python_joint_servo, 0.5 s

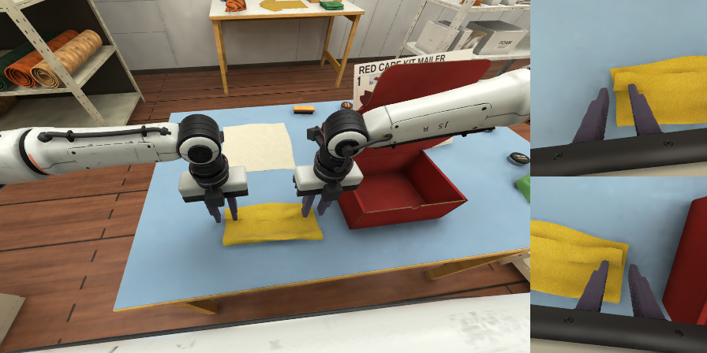R joints 104 39 -119 119 -90 67 -105, 379 -158 27, 1 0 -100, 4 -100 0, 32. L joints 83 27 -94 110 82 -85 85, 386 71 28, 0 0 -100, 4 -100 0, 32. Torso joints 325. Base. Head -6 52. Camera 145 -7 488, 62 -6 -78, -10 -100 0
right.servo_j([1.816, 0.687, -2.077, 2.078, -1.575, 1.173, -1.832])
right.gripper.move(0.032)
left.servo_j([1.444, 0.477, -1.637, 1.920, 1.425, -1.491, 1.490])
left.gripper.move(0.032)
torso.move(0.325)
base.move(0.000, 0.000, 0.000)
head.move(-0.099, 0.902)

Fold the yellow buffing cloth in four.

right.servo_j([1.793, 0.677, -2.087, 2.068, -1.598, 1.158, -1.824])
left.servo_j([1.426, 0.475, -1.650, 1.914, 1.402, -1.476, 1.489])
